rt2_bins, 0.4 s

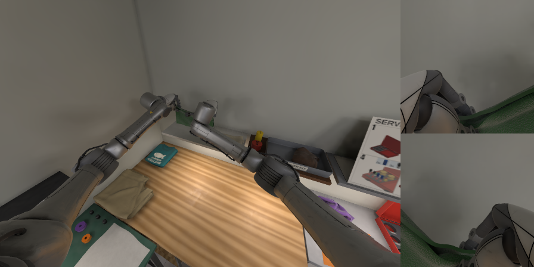R 842 54 499, 53 -7 -85, 84 -11 53, 2, tips 16 36 135, 26 53 135, 8 55 136, -11 52 132. L 908 264 499, 52 -15 -84, -81 24 -54, 3, tips 16 -38 134, 26 -56 136, 10 -60 137, -11 -51 131. Base. Head 8 35. Camera 146 15 861, 81 11 -58, 14 -99 0

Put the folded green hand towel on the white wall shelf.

0 160 121 123 128 131 126 255 128 128 128 128 128 128 128 128 128 128 128 128 162 120 124 128 132 126 255 128 128 128 128 128 128 128 128 128 128 128 128 128 128 128 128 128
